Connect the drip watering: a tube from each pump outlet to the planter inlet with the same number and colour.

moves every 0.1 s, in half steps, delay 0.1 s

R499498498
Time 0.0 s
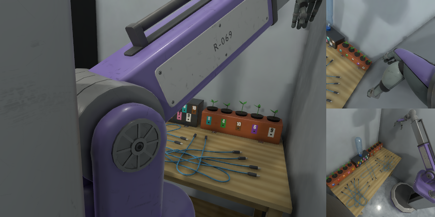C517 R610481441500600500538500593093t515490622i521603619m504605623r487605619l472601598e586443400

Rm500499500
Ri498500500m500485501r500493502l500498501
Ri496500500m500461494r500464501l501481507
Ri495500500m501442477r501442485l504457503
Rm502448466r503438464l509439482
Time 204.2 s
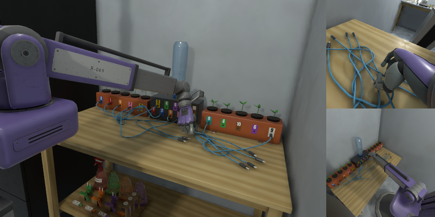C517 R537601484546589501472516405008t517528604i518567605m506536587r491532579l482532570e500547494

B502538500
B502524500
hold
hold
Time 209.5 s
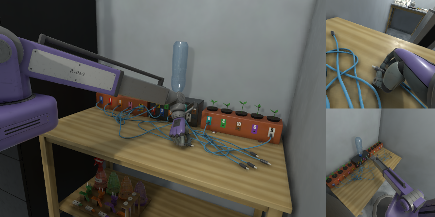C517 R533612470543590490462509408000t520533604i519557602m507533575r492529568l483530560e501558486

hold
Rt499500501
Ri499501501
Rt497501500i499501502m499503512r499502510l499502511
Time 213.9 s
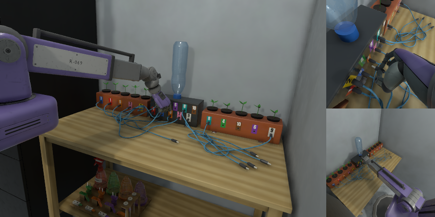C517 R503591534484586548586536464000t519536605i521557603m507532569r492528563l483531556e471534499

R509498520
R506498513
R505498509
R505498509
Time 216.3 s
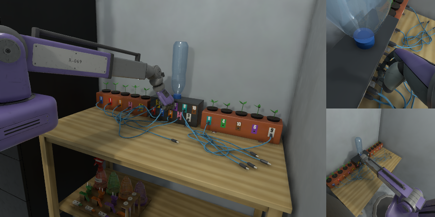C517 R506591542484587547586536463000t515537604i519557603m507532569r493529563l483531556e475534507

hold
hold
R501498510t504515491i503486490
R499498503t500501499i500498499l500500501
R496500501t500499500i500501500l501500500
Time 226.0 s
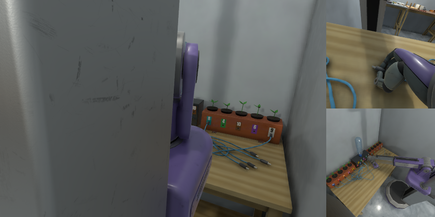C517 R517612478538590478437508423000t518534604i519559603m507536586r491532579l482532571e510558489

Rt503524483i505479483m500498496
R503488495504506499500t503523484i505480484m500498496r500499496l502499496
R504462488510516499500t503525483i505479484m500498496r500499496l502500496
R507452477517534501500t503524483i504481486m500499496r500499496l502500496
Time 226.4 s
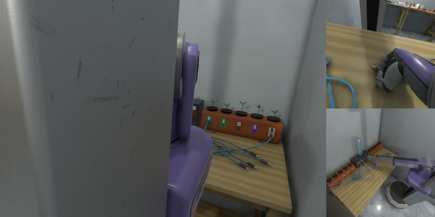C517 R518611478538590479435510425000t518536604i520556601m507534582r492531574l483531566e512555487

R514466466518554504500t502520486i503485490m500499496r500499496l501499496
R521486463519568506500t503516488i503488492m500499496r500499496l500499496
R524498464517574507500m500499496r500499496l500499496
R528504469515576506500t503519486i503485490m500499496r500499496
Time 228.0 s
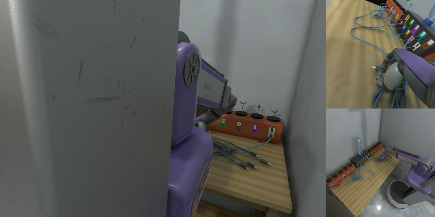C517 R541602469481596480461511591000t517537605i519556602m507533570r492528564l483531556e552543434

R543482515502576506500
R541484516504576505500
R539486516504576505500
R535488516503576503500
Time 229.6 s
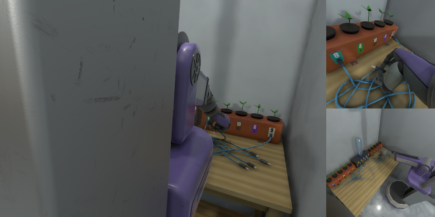C517 R570598488501592540599505486000t518537605i519557602m507533570r492528564l483531556e532545449

R528522545501546496500
R518518534499524496500
R510508516t503524478i504481487
R503500503t503520482i503485490m500499499r500500498l500500499
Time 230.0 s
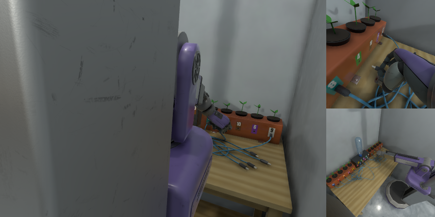C517 R575602496515591538591503458000t518537605i519557602m507533570r492528564l483531556e533549463

Rt502516486i502488494m500499498r500500497l500500498
Rt502513489i501491496m500499499l500500499
R501498502502500499500r500500499l501500501
R506498517504500499500i502489493m500501501
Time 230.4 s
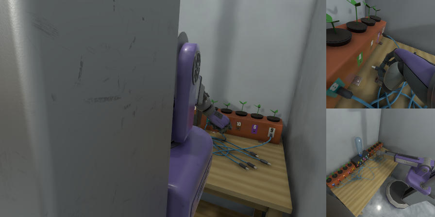C517 R575602496515592537591502458000t518538604i519559605m507532569r492528562l483531555e533549463

R511498532508500497500
R514498535
R514498529t501512491
R511498520t501512493i503486491l500500502
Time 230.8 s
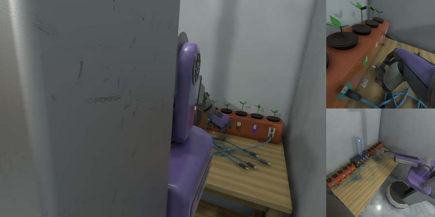C517 R577602502516590540591503458000t519537604i519559605m507532570r492528563l483531555e535550468

R506498513
R506496511
R506496511
Rt501515491i503486490
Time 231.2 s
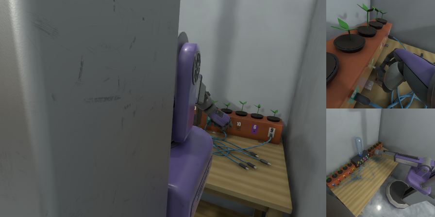C517 R579602505516590540591503458000t518537604i519558604m507533570r492528563l483531556e536550471

R503500503t503517489i504484488
Rt503520486i504482486
Rt504522484i505480484
Rt504524482i505479483
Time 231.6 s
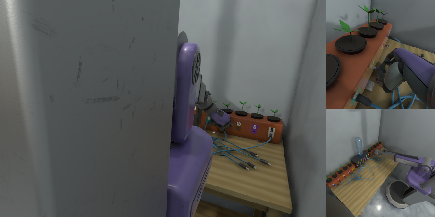C517 R579602506516590541591503458000t517537604i519557603m507533570r492528563l483531556e536550471

Rt505526479i506478480
R503500503
R502500506
R503502508
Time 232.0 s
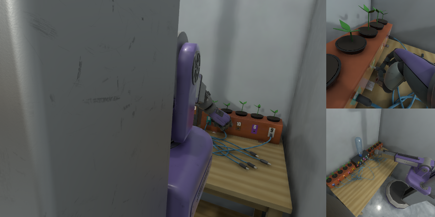C517 R579602506516590541591503458000t517537604i519557603m507533570r492528563l483531556e536550471

R506502511
R507502515
R508500518500498500500
R508500523
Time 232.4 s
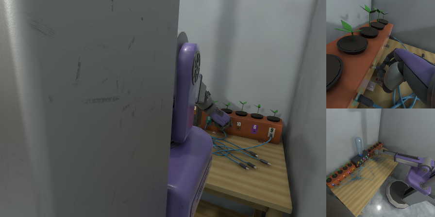C517 R579602507516590541591503458000t517537604i519557603m507533570r492528563l483531556e537550473

R509500527
R510502528
R510504528
hold
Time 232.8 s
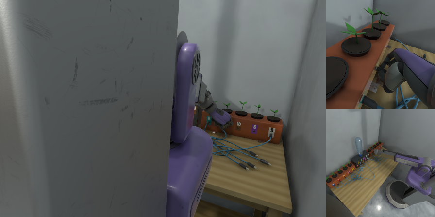C517 R580602509516590541591503458000t514538604i519557603m507533570r492528563l483531556e538551475

hold
R501504510t508525480i506477480r499501500
R498504501t506518487i504483487m500500503r499500503l501500502
R496504499t504505496i501497497m500501510r499501508l500500505
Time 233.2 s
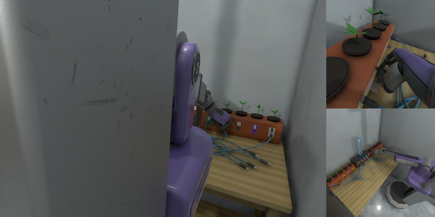C517 R580602509516590541591503458000t514538604i519557603m507533570r492529564l483531557e537550474

R496502499t503493501i499508502m499501513r500500509l500501512
Rt502490500i498510502m499503512r499502511l500501508
R497500497t502488502i498510503
R495482479498490501500t501494500m500503504r499502504l500501503
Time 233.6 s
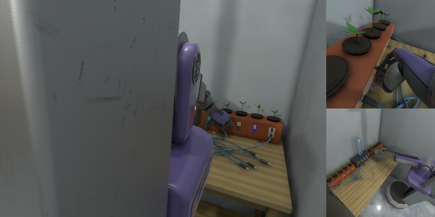C517 R579602509516590541591503459004t517531604i518565604m506534583r491530575l482531566e537550474

R490462459498476501500t501499500i500501501m500501503l500502506
R492456446497456503500t500501500r500501501l500501505
R496466444496438506500i500498500m500500501l500501502
R502478449494426506500l500500501
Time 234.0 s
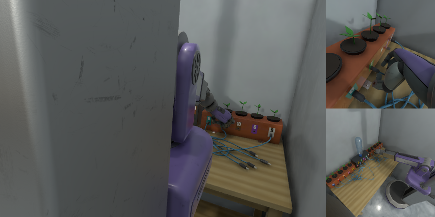C517 R578596501506591541598503478009t518528604i518568606m506536587r491532579l482532570e539543458

R503486453493424504500
R505492458491424503500
R505496460492424501500
R507500464492424501500
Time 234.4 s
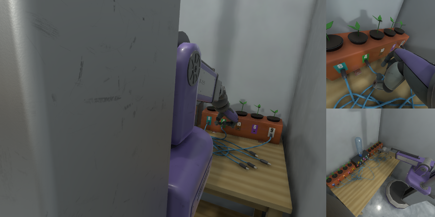C517 R577594492483593533595507529009t518528604i518567606m506536587r491532579l482532570e549540442

R506502462491424499500
R507504464490424497500
R505506465490422497500
R505508465492422496500
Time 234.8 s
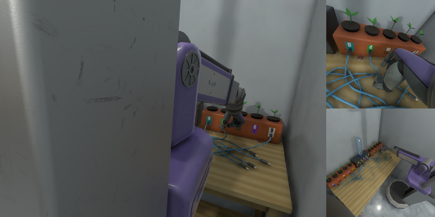C517 R578595484472595515569509572009t518528604i518567606m506536587r491532579l482532570e562539434

R502508463492424494500
R502508463492424494500
R502508463493422492500
R505510465493424492500
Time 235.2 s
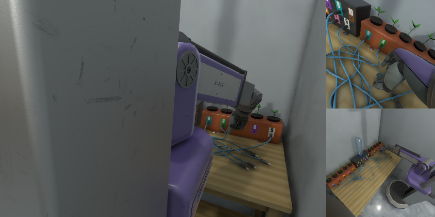C517 R578596477473596495525511596009t518528604i518567606m506536587r491532579l482532570e573540433

R503510465495424491500
R503508465496424493500
R504508467496424493500
R507506470497422492500
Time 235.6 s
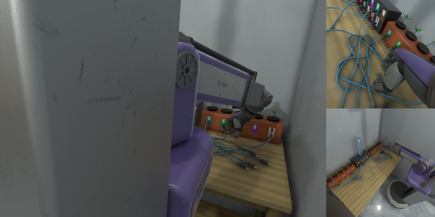C517 R579598470485597482474514596009t518528604i518567606m506536587r491532579l482532570e581540436

R508506474497424492500
R511504477496424495500
R513502481496424495500
R514498487497424497500
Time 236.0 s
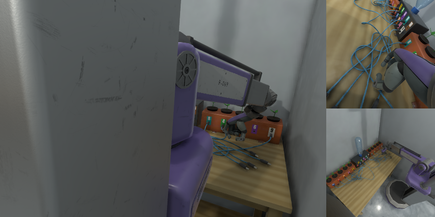C517 R582600465501597478431517570009t518528604i518567606m506536587r491532579l482532570e587541442

R518496490495424497500
R521494495492424496500
R525494498492424496500
R526492502490424495500
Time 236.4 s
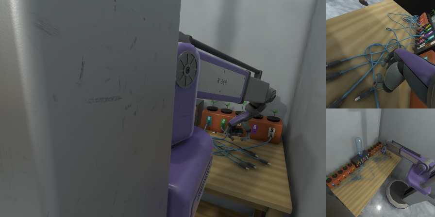C517 R586599463515597479405520526009t518528604i518567606m506536587r491532579l482532570e590540453

R529492505490424495500
R534494507490424495500
R536502507488428496500
R530512502489444498500
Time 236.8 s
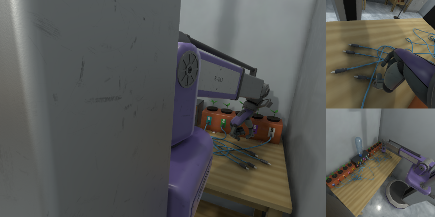C517 R593598464527595485406522474009t518528604i518567606m506536587r491532579l482532570e589540465

R522520497492466501500
R511514496496484501500
R505506496498494501500
hold
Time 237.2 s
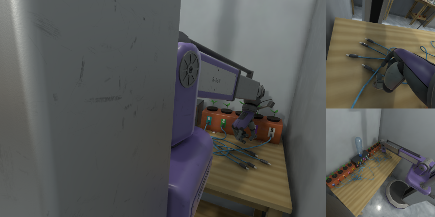C517 R597601464529595487414520453009t518528604i518567606m506536587r491532579l482532570e589543468

hold
hold
R506510485499502503500
R512522473497502505500
R516538465496502508500
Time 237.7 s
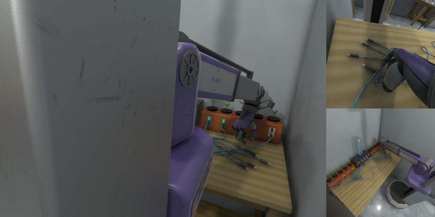C517 R597603463528595486414519453009t518528604i517567606m506536587r491532579l482532570e591546466

R516548465496502508500
R511544475496502508500
R506532487
R501514496499500503500
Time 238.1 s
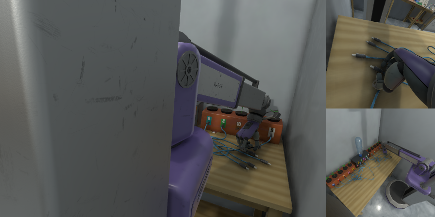C517 R600611457523596483412513454008t518528604i518567605m506536587r491532579l482532570e595554464

R501508497
hold
Ri499503503
hold
Rt500503500i500499502
Rt500505499i500497501
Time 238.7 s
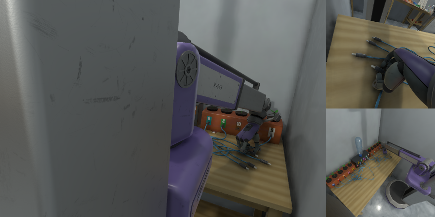C517 R599612457522596482412512454007t518529605i518565603m506536587r491532579l482532570e595554464

hold
Rt500504500i500497501
Ri500497501
Rt500502500i500497501
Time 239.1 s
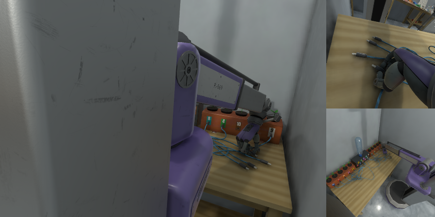C517 R600612457522596482412512454000t518534604i519559603m506536587r491532579l482532570e595555463

Rt500499499i500501501
Rt501510495i502491496m500499498r500499497l500500499
Rt502520488i504483489m500498496r500499496l501499496
Rt504526482i505478482m500498496
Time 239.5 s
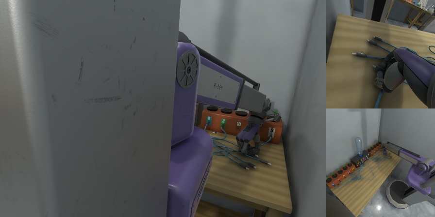C517 R600612457523596482412512454000t518535603i520557602m506535585r491531578l482532569e595555463

R496486499501506497500t504526482i505479482m500498496r501499496l502499496
R484460501506516492500m500498496r501499496l502500496
R470444504509534489500i505480484m500498496r500499496l501500496
R455448509511554488500t503521485i504483488m500499496r500499496l501499496
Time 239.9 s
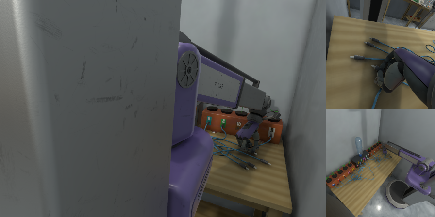C517 R597606457525595483408518464000t518536605i519556602m507533580r492530573l484531563e593548461

R447466512510568492500t502517489i503486491m500499496r500499496l500499496
R444478515511574494500t502517488m500499496r500499496l500499496
R446486516509574495500t503520486i504483488m500499496r500499496
R447492518507576496500t503522483i504481485m500499496r500499496l500500498
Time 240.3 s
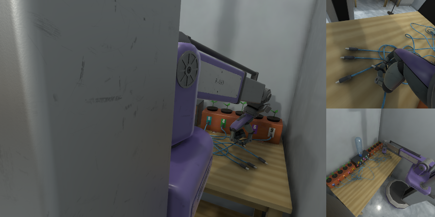C517 R586601460521595477404524512000t518536605i519557603m507532575r492529569l484530559e587542453

R448494520505576496500t503524481i505479483r500500496l500501499
R448494522505576496500t504527478i506477480m500500497r500500496l500501499
R451492523503576497500
R454490526503576497500m500501498r500500497
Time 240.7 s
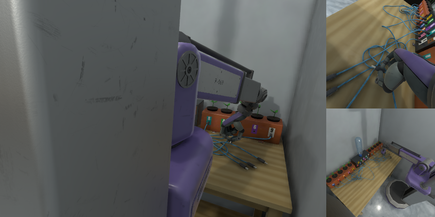C517 R576600465510595471423526559000t517537605i519556603m507531572r492529565l483531557e579540447

R457488529501576497500
R460486532499574496500
R464484536499574498500
R464484538499574498500
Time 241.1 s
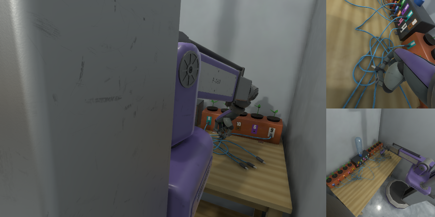C517 R568598471496595469463528589000t517537605i519556603m507532571r492529565l483531556e568537444

R466482537498576501500
R467482539498576501500
R469480538499576503500
R469480540499576503500
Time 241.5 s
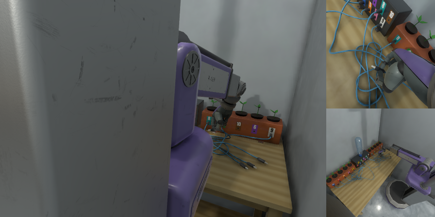C517 R560594479480594473512530595000t517537605i519556603m507532571r492529565l483531556e557534445

R469482538499574504500
R468484536499574504500
R465484535501576504500
R465484535501576502500
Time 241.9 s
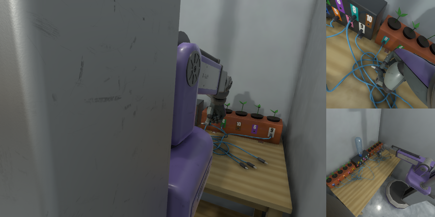C517 R554591487467593486556531576000t516537605i519556603m507532571r492529565l483531556e546532448

R463486534501576504500
R463488534499576504500
R462490532501576504500
R465490533501576504500
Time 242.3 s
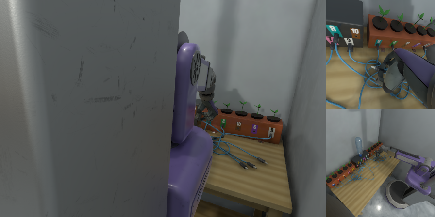C517 R546589495462592505586533538000t516537605i519556603m507532571r492529565l483531556e534530455

R465492533501576504500
R464494536501576504500
R465500539501574504500
R469506546503574503500
